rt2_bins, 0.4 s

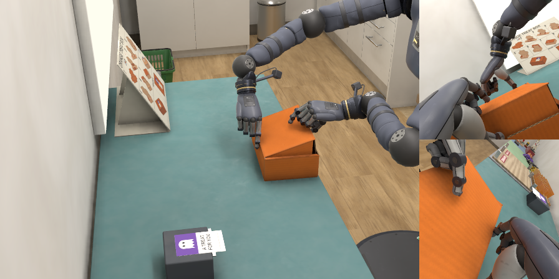R 611 -19 69, 0 1 -100, -1 100 1, 63, tips 15 -9 123, 14 96 126, 7 43 74, -10 40 66, -21 39 59. L 470 6 111, 57 -25 -78, -81 -2 -59, 39, tips 14 -9 125, 15 -83 125, 6 -43 73, -10 -40 66, -21 -39 59. Base. Camera 842 1507 952, -5 -87 -50, -100 8 -4

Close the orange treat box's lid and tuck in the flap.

0 128 128 128 128 128 128 87 128 128 128 128 128 128 128 128 128 128 128 128 128 128 128 122 128 129 134 184 133 163 128 128 128 128 128 128 128 128 128 128 128 128 128 128 128 128 128 128
